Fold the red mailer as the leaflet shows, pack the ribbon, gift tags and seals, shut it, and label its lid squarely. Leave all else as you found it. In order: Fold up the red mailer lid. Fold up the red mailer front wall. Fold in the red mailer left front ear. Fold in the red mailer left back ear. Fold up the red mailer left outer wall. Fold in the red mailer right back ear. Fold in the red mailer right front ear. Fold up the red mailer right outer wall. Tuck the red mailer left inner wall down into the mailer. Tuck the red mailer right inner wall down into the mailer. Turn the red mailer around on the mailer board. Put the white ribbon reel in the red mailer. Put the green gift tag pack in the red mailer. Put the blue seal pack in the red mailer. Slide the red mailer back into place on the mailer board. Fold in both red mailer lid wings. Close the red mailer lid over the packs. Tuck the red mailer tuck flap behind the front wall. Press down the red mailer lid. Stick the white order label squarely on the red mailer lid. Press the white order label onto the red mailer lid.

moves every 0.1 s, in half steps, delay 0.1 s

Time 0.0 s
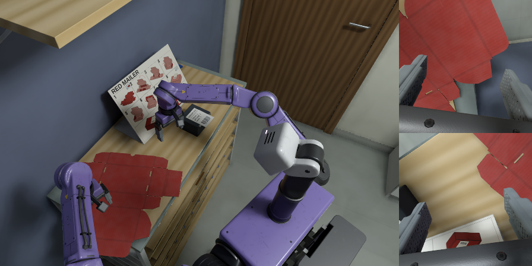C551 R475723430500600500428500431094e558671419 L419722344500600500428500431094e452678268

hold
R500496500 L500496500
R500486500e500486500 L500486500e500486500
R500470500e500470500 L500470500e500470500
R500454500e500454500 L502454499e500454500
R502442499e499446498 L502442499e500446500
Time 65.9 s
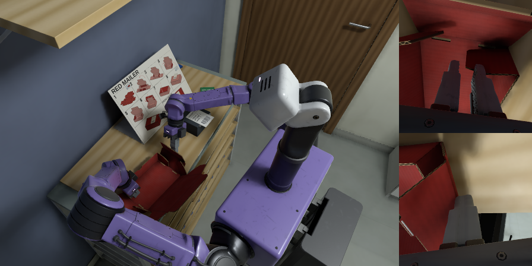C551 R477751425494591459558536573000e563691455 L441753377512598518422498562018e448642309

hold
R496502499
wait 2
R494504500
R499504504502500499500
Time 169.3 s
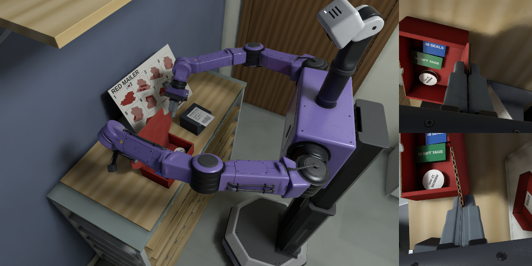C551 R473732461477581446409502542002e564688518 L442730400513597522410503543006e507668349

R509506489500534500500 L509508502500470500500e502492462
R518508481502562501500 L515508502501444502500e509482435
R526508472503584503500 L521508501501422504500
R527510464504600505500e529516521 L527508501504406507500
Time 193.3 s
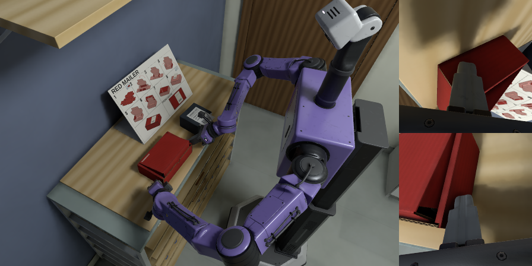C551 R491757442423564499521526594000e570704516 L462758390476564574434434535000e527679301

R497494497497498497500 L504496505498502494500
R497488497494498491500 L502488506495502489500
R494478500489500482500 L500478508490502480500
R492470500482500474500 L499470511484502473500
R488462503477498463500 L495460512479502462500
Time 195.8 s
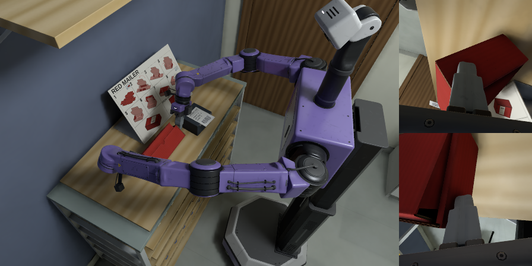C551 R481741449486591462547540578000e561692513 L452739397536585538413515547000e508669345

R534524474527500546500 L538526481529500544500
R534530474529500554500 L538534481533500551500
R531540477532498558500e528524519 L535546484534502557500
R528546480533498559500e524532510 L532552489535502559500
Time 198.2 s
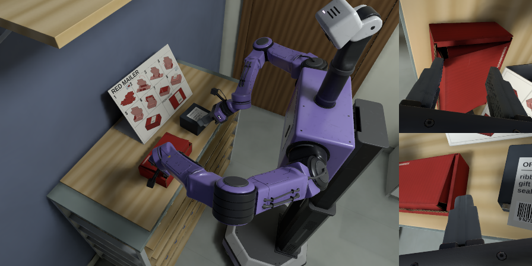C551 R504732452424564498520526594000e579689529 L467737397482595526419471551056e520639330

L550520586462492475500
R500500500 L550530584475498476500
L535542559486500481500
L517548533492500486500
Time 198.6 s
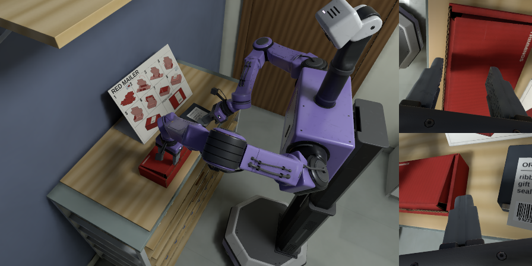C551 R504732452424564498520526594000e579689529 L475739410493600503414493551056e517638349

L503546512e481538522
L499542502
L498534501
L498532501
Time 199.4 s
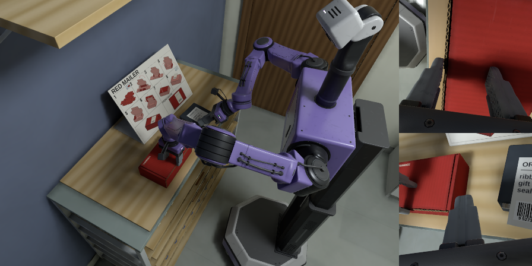C551 R505732451423564498520526594000e579689529 L477750414499600500414500551055e513647357

hold
hold
hold
R503500510486526495500 L476472490503500497500
R510498520473550493500e486512487 L456428475507500496500
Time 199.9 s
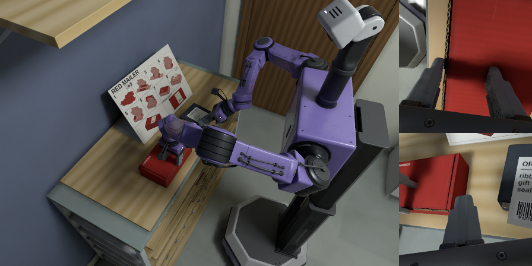C551 R505732452424565500523528593000e579689529 L477750414500600500414500551056e513647356

R515496525462570490500e481516482 L426392456513498494500
R521494523459576488500 L414384443516496491480
R523494525459578488500 L405392433518496491500
R523496525459578488538 L401398432518496489500
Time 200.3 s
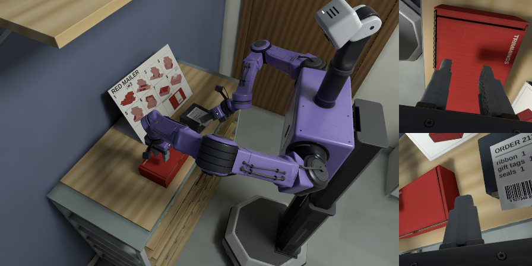C551 R507732456430570513556543571000e576691527 L465734407504600507413500550036e514644348

R520498528459576488500 L396404431518496489500
R518500526459576488500 L395406435518496489500
R517502524459576488500 L405414439516496491500
R518504520459576488500 L422426449513498494500
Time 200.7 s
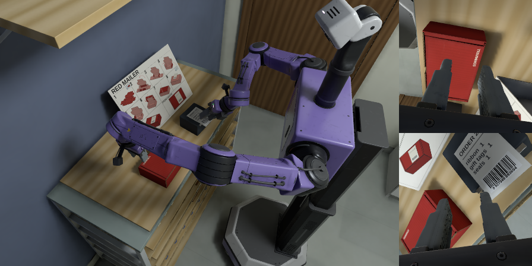C551 R511731460444579524582550527038e573692525 L447717395510598518412500548036e513648343

R518504520459576488500 L451452466509498495500
R516502522459576488500
R517502524459576488500 L493494498500500500500
R517504524461572488500
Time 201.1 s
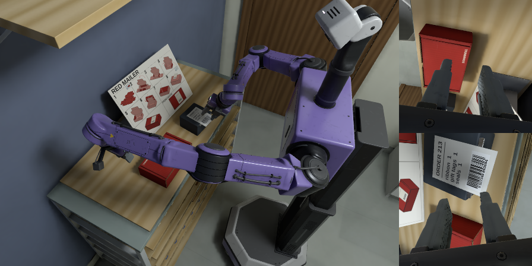C551 R514732464463590524585543469038e574696524 L438709390513596523412500547036e510654348

R518522522473552491500
R516538521484530496500
R512536513
hold
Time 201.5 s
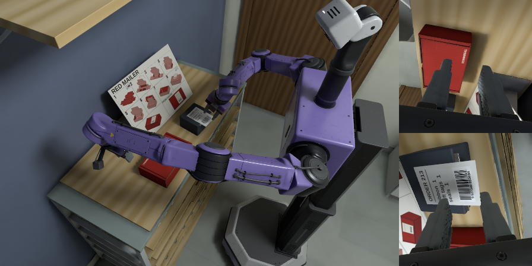C551 R517736467472594520576534445038e577700525 L438709390512597522412500547036e510654348

hold
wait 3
R502500499 L502500499
R504498499 L504498501
hold
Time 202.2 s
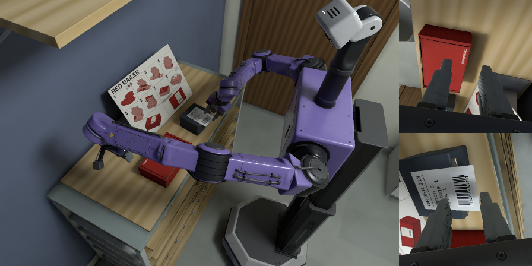C551 R517737468472594520576535445038e579701525 L438709390512597522412500547036e510653348

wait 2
L500500500
hold
R497512503
R491534506500498500500
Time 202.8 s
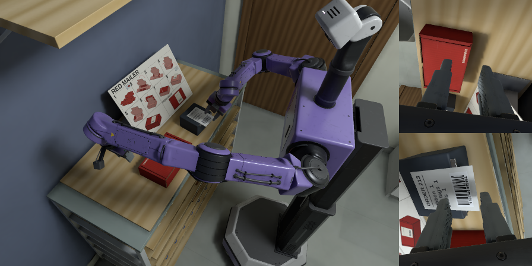C551 R518737468472594520576535445038e579701525 L439709390512597522412500547036e511653348

R486554510
R486562510
R486548510
R486528510
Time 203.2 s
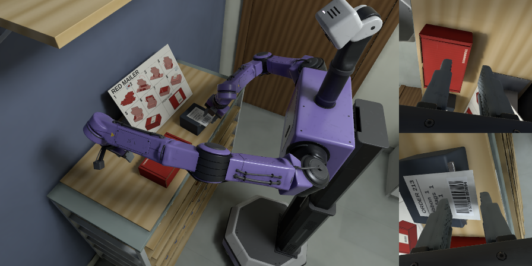C551 R516744469472594520576534445038e581705525 L439709390512597522412500547036e511653348

R488504509
R489488507
R491480506e496496499
R489476507500500500500
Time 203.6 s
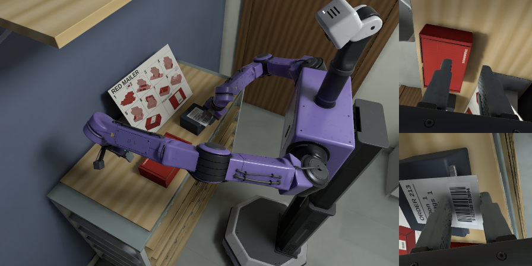C551 R514747470472594520576534445039e581706524 L439709390512597522412500547036e511653348

R493484506500500500497
R498492501
R503500497500500500483
R503502497
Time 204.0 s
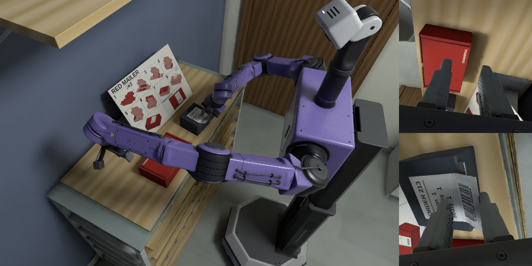C551 R513744471472594520576534445022e581705524 L439709390512597522412500547036e511653348

R503502497500500500480
R500502500
hold
hold
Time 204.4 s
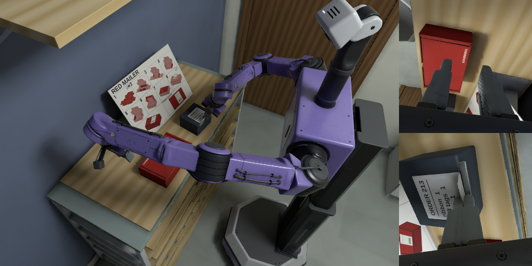C551 R513744471472594520576535445000e581705524 L439709390512597522412500547036e511653348

hold
hold
R498494501
R495480504
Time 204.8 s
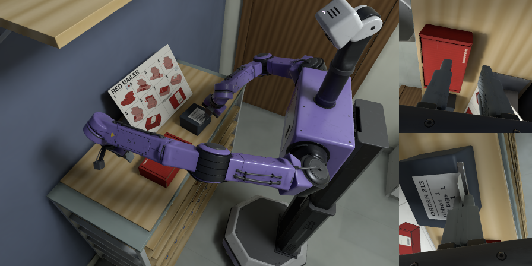C551 R513744471472594520576535445000e581706524 L439709390512597522412500547036e511653348

R486460510
R474438518
R467422524
R465410524
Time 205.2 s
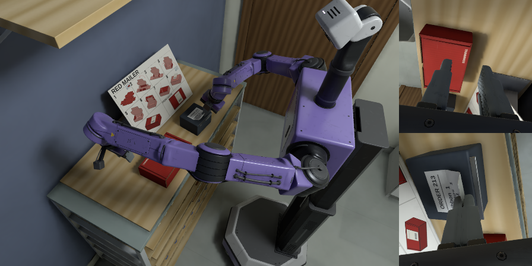C551 R509735474472594520576534445000e578701525 L439709390512597522412500547036e511653348

R468400521
R478394516
R486410510
R493444506
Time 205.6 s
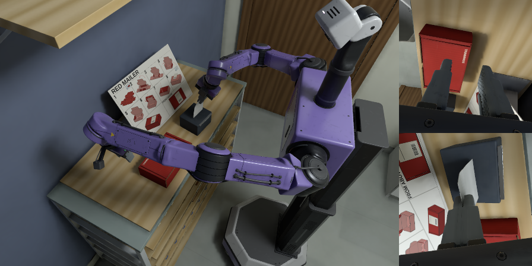C551 R505720477472594520576534445000e575693526 L439709390512597522412500547036e511653348

hold
hold
hold
hold
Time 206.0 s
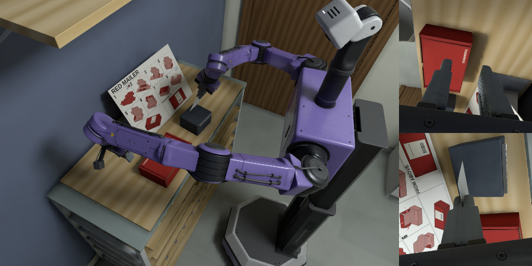C551 R505716477472594520577534445000e573689526 L439709390512597522412500547036e511653348

hold
R486506464508498512500 L512504538492498517464
R471512431516496527500 L527508578485496535500e526434482
R458518398523492539500 L539510603480496547500
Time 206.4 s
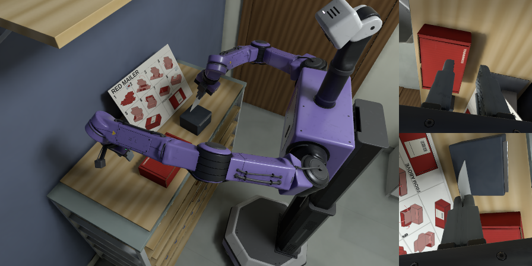C551 R502717472467591523575540447000e571690523 L440710395504598519411495546000e512648346

R452520385527492545500 L539508597481496545500
R447522375530492548500 L528504573487498535500
R444524370530492550500 L515504541
R441522369530492550500
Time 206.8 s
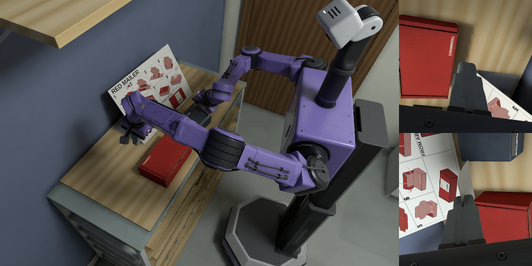C551 R495720455446577534565564458000e561690514 L446711409483598510413480546000e516639349

R443522368528490550500e440506378
R442526371531490552500e450512371
R443536375531490554500
R449546398527492545500
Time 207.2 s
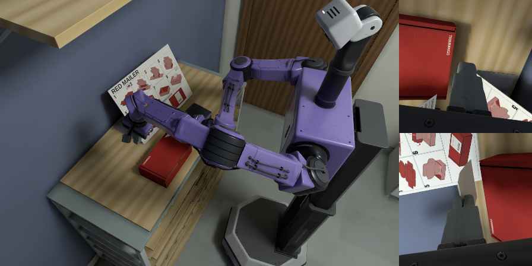C551 R483725431423547544541588477000e548691487 L446711409482598510414479546000e517638349

R459554434516494529500
R473548470
R485532492
hold
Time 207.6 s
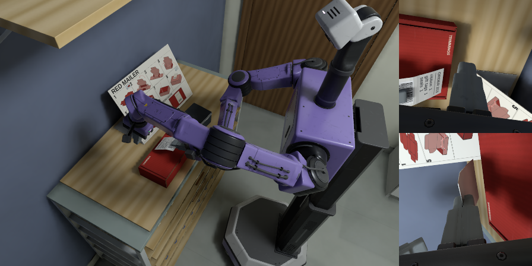C551 R477733422417534545530594484000e547697476 L446711409482598510414479546000e517638349

L501498502
hold
hold
R498506501
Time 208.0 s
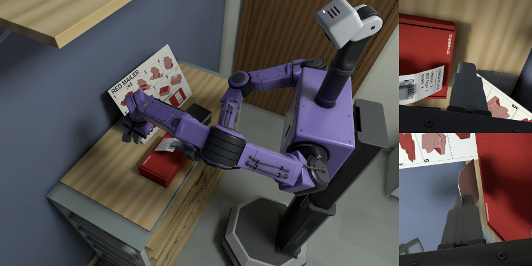C551 R477733422417534545530594484000e548697476 L446711409482598510414479546000e517638349

R496514501 L504506505
R496526501 L517536531
R499536498 L531570560
R505544496 L544598583
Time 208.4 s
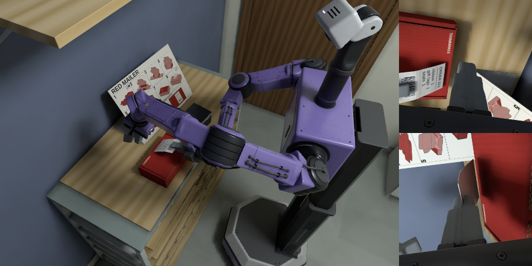C551 R477737422417534545530594484000e548699475 L448716413482598510414479546000e516639352

R508548498 L546606591e487536566
R508546498 L545612589e485546568
R506540498 L541612580
R505528496 L530604556
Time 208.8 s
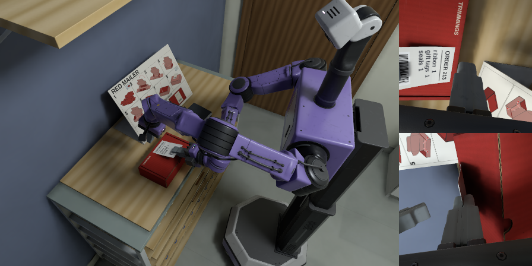C551 R478744422417534545530594484000e549703474 L455732427482598509414480546000e515644361

R503520497 L517590533
L508566512
L503546503
L500528500
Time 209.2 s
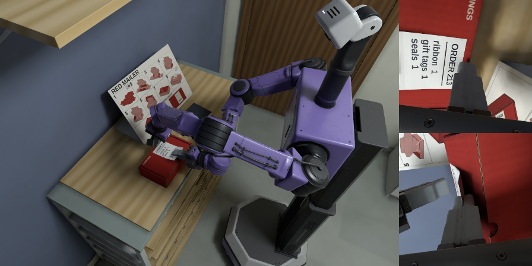C551 R478747421417534545530594484000e550705473 L458748432482598510414479546000e513653370

R500498500500500500510 L500520500
R500500500500500500509
R504502499
R512502492
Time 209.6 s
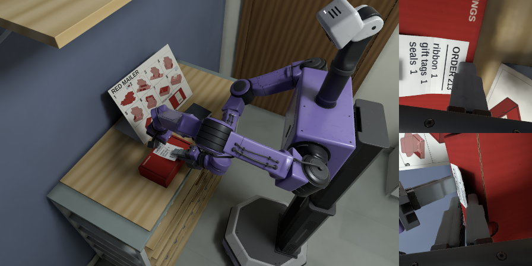C551 R478747421417534545530594484009e550705473 L458750432481598510414479546000e513654370

R527498486
R549498474
R560504469
R551528474e507514481
